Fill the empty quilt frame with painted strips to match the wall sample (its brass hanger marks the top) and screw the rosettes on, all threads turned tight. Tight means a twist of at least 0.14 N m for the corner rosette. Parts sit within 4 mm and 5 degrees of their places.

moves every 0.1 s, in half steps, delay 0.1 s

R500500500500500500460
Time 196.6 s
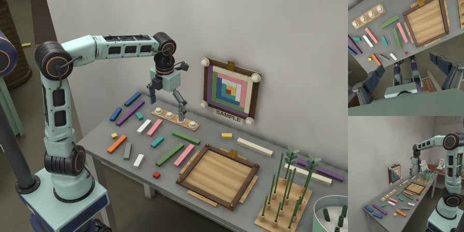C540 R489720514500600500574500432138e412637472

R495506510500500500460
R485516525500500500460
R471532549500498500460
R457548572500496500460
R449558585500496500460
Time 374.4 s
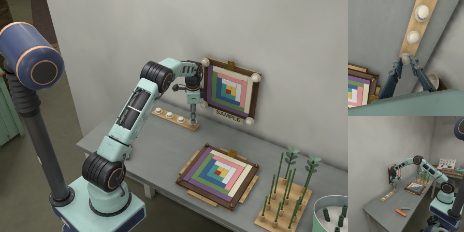C540 R516784579500600500496500600026e481675506

R524466404500462500500
R529486386500452502500
R529498386498450502500
R527506394498456502500
R521510406498464500500
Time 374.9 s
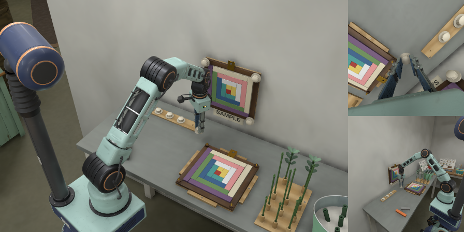C540 R523780550499600501456499590026e485661486

R514516437498478500500
R509518469
R503514490498498500500
hold
R500500500
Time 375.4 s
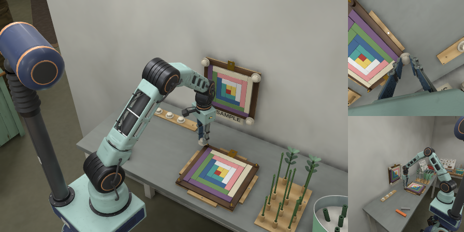C540 R525783541500600500447500585026e487659481

hold
hold
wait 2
R508502503
R516506506
R521510508500500502500
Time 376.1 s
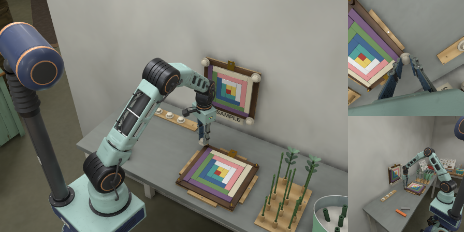C540 R526783541500600500447500585026e488660482

R523512510
R516512506
R506512503
R500506500502500498500
hold
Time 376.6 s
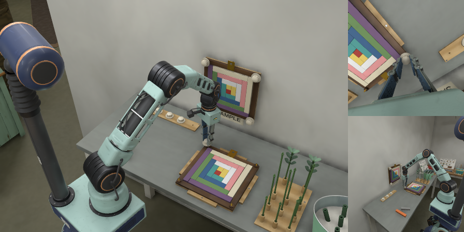C540 R530786543499600500447499585026e491663483

hold
hold
R500504502
R500508502
R500512500
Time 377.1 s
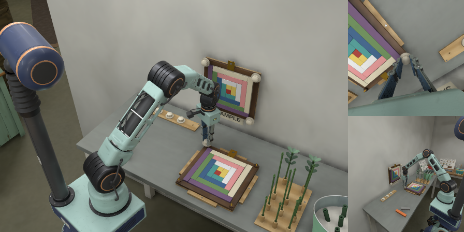C540 R530787543500600501447499585026e491664483

R498514500
hold
hold
R498506500498548502500e484500517
R498504500500598502500
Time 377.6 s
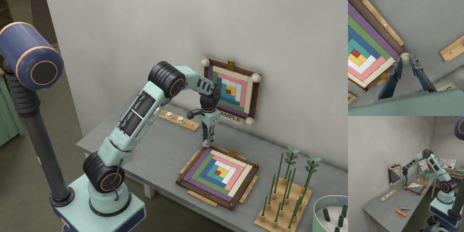C540 R530788543499600501459499591026e490664485

R498504500498618502500
R498504500498618502500
R498504500500618500500
R498504500498618500500
R498504500498620502500
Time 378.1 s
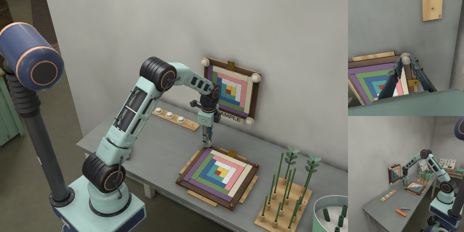C540 R530788543499600501563500577026e483663492

R498504500500618502500e469502531
R498504500498618502500
R496504500498618502500
R496504500498618502500
R498504500498618502500
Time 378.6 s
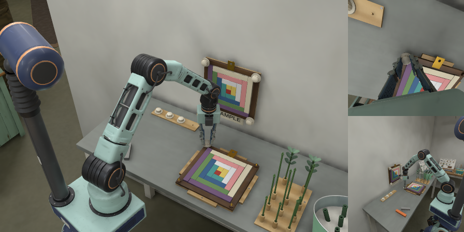C540 R530788543500600501597501477026e475664499

R498504500498618502500
R498504500500618502500
R498504498500618502500
R498504498498618502500e471518531
R496504498498618502500
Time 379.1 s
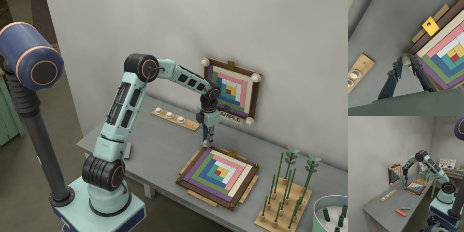C540 R530788543499600501524501403026e468667506

R496504498498618502500
R496504498498618502500
R496504498498620502500
R496504498498618500500e471526531
R496504498498618502500
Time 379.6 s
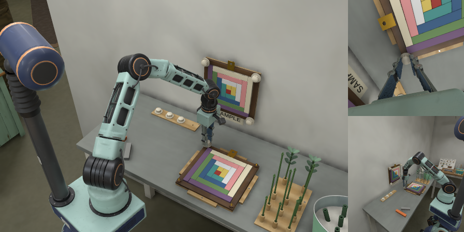C540 R530788543499600501424500435026e461672513

R496504498498618502500
R496504498498618502500
R496504498498618502500
R496504498498610502500e479534528
R496504498498570502500
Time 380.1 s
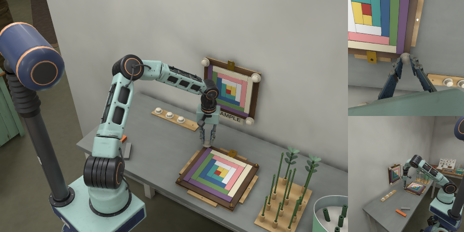C540 R530788543500600501407500537026e455678520

R496504498498526502500
hold
hold
R498502498498450502512
R500500500500400502500
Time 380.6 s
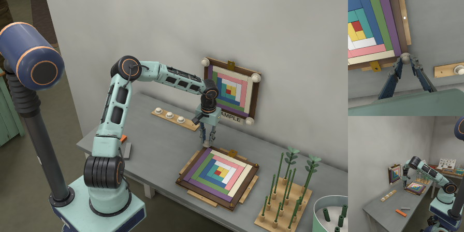C540 R530788543500600500406500534028e455678520

R502498502500382502500
R500496500500382500500e522476478
R500496500502382500500
R500496500502382500500
R500498500500382500500
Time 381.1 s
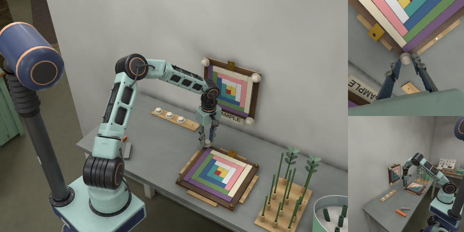C540 R530787543499600501429500430038e462671513

R498500500500382500500
R500500500502382500500e522484476
R502498500502382500500
R500500500500382500500
R500500502500380500500
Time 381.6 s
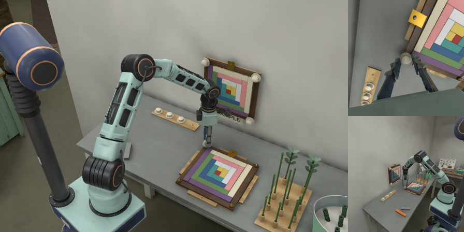C540 R530787543499600500532501405038e468667506

R500500500500382500500
R500500500502382500500
R500500500502382500500
R498500498500384500500
R498498500500382500500e522494478
